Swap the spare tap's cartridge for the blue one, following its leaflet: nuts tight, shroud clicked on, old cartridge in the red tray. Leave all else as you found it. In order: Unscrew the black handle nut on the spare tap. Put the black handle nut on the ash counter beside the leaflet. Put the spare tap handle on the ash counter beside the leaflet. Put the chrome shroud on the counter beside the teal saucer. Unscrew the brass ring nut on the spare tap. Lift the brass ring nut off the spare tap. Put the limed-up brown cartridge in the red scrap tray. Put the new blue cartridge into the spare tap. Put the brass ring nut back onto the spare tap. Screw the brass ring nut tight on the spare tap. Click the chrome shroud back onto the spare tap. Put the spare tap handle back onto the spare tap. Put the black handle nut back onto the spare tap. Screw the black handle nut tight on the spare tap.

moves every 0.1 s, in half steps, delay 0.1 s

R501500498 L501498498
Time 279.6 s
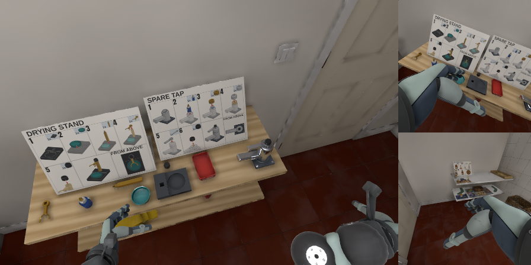C556 R595630282530572563590501457081t513490603i518589604m503590605r489590602e539625208 L453651286564554554575469442081t513510603i518411604m503411605r489410602e408637195

R501496498 L501496498
R501490498e499492502 L501490498e501490502
R501480498e501480502 L501480498e499480502
R501470498e501470502 L501470498e499470502
R501464498e501464502 L501462498e501464502
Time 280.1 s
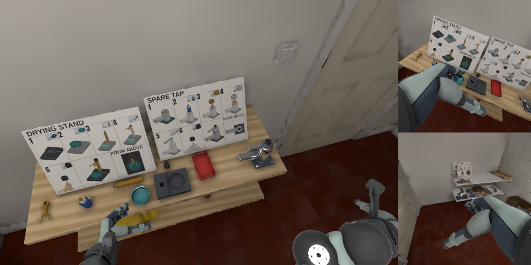C556 R595626283530572563590501457081t513490603i518589604m503590605r489590602e539622208 L454647286564554554575469442081t513510603i518411604m503411605r489410602e408633195

R499456498e497462505 L501454498e502458501
R501448498e497462511 L499448498e504456501
R501450498e498462509 L499450498e504456501
R501458498e499460504 L501456498e501458502
R501456496e499460504 L501456498e501458502
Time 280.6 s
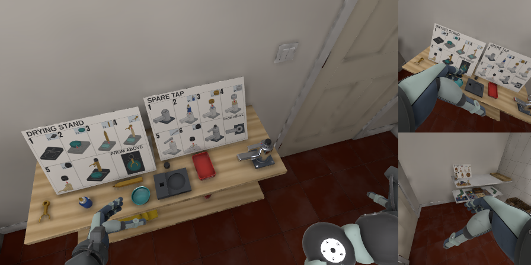C556 R595613283530572563590501457081t513490603i518589604m503590605r489590602e539611209 L453634286564554554575469442081t513510603i518411604m503411605r489410602e408621194

R501458496e501460502 L501458498e501460502
R501460498e501460502 L501458498e501460502
R501458498e499460504 L501458498e501460502
R501460498e499460502 L501460498e501460502
R501462498e500460500 L501462498e499462502
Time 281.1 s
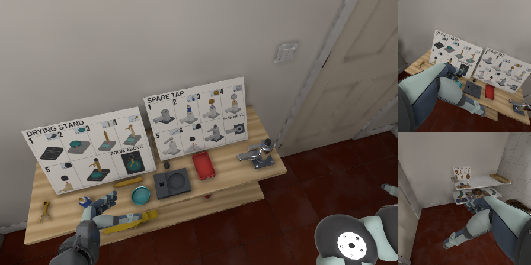C556 R595602282530572563590501457081t513490603i518589604m503590605r489590602e538599209 L454623286564554554575469442081t513510603i518411604m503411605r489410602e409609194

R501458498e501460502 L501458498e501460502
R501456498e499460504 L501456498e501458502
R501460498e501460502 L501458498e501460502
R501460498e501460502 L501460498e501460502
R501458498e501460504 L501458498e501460502
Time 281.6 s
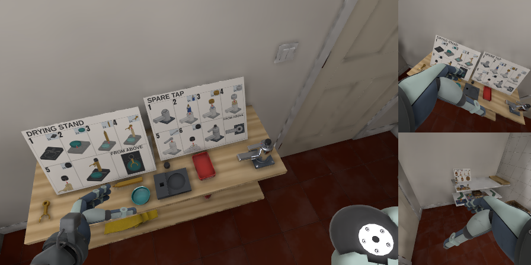C556 R595590283530572563590501457081t513490603i518589604m503590605r489590602e538588209 L454611286564554554575469442081t513510603i518411604m503411605r489410602e408598194

R501458498e501460504 L501456498e501460502
R501460498e501460502 L501458498e501460502
R501458498e499460502 L501458498e501460502
R501458496e499460502 L501458498e501460502
R501458496e501460502 L499458498e501460502
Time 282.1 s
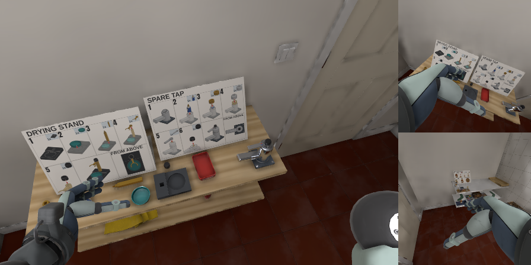C556 R595579283530572563590501457081t513490603i518589604m503590605r489590602e538576209 L454600286564554554575469442081t513510603i518411604m503411605r489410602e409587194

R501462498e501460502 L501460496e499462502
R501462498e501460502 L501460496e499460502
R501464498e502458499 L501464498e499462502
R501472498e505460494 L501472498e495466504
R501480498e503472497 L501480498e497476503
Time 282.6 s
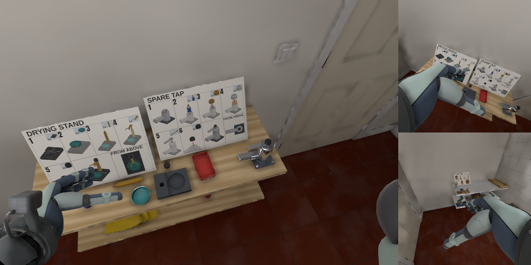C556 R595569283530572563590501457081t513490603i518589604m503590605r489590602e539565208 L454590286564554554575469442081t513510603i518411604m503411605r489410602e408576195

hold
hold
hold
B503497501
B508491503
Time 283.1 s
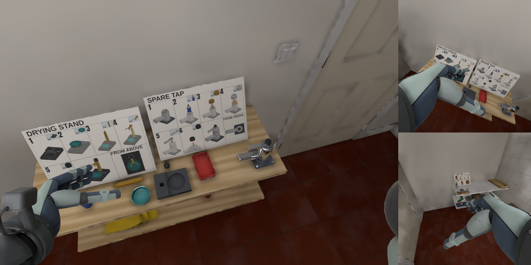C556 R595568283530572563590501457081t513490603i518589604m503590605r489590602e540564208 L453589286564554554575469442081t513510603i518411604m503411605r489410602e408575195

B515483505
B522475507
B528468509
B533462511
B538458512
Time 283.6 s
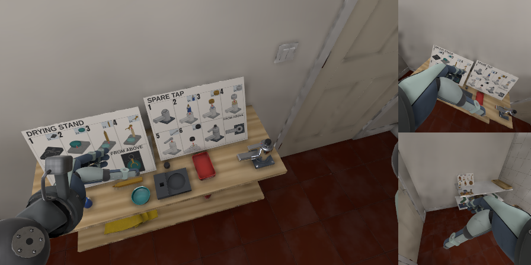C556 R604568301528572564591501459081t513490603i518589604m503590605r489590602e551564225 L463589300562554556577469445081t513510603i518411604m503411605r489410602e420575207

B541455513
B543452514
B544450515
B544451514
B543452513
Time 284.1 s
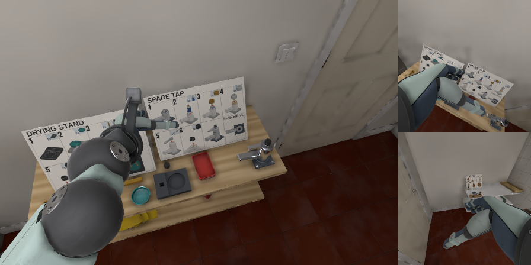C556 R619568334524572565593501464081t513490603i518589604m503590605r489590602e570564254 L478589325559554559580469449081t513510603i518411604m503411605r489410602e440575230

R501498496 B541454513
B538458513
B533463511
B528468509
B522474507
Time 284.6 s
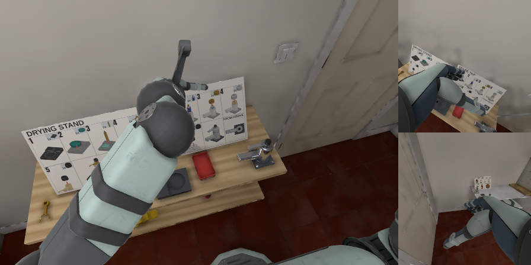C556 R631569362521572566595501468081t513490603i518589604m503590605r489590602e585564280 L490589348556555562582469453081t513510603i518411604m503411605r489410602e456575250

B516481506
B510489504
hold
hold
hold
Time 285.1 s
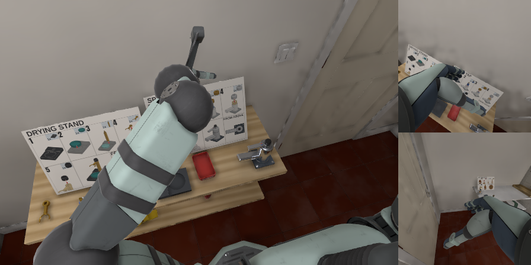C556 R633568368521572566595501470081t513490603i518589604m503590605r489590602e588563286 L493589352556554563583469454081t513510603i518411604m503411605r489410602e460575254

hold
hold
hold
hold
hold
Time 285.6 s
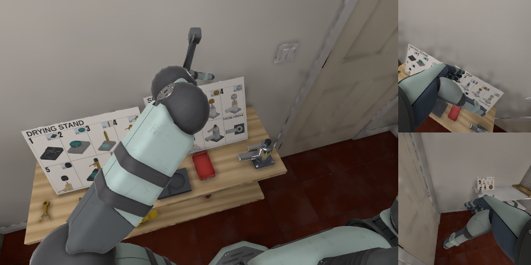C556 R633568369521572566595501470081t513490603i518589604m503590605r489590602e588564287 L493589353556554563583469454081t513510603i518411604m503411605r489410602e460575255

hold
hold
E504502
E523510
E553525
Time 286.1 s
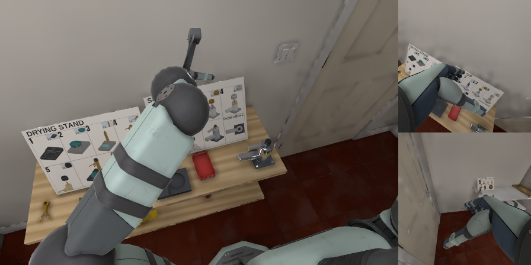C556 R633568368521572566595501470081t513490603i518589604m503590605r489590602e588564287 L492589352556554563583469454081t513510603i518411604m503411605r489410602e460575255

E587540
E613552
E624557
E619555
E597545
